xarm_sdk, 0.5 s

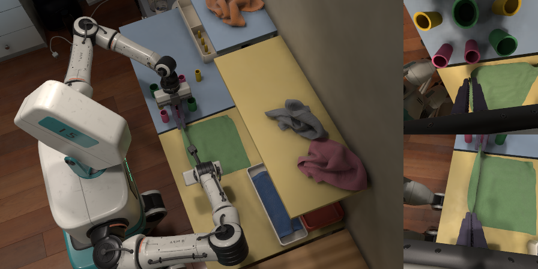R 355 23 50, -3 40 -91, 100 -3 -4, 2. L 361 240 53, -5 -41 -91, 100 -2 -4, 8. Base. Camera 267 -600 1515, 9 46 -88, 93 -35 -9
right.set_servo_cartesian([355.2, 23.3, 49.9, -177.5, -23.8, 87.5])
right.set_gripper_position(14)
left.set_servo_cartesian([361.0, 240.4, 52.7, -177.4, 24.0, 90.1])
left.set_gripper_position(56)
base.move(0.0, 0.0, 0.0)

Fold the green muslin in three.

right.set_servo_cartesian([385.1, 21.3, 56.8, -166.7, -23.5, 82.1])
right.set_gripper_position(0)
left.set_servo_cartesian([394.6, 238.6, 58.5, -166.7, 23.3, 93.2])
left.set_gripper_position(44)
base.move(0.2, 0.0, 0.0)
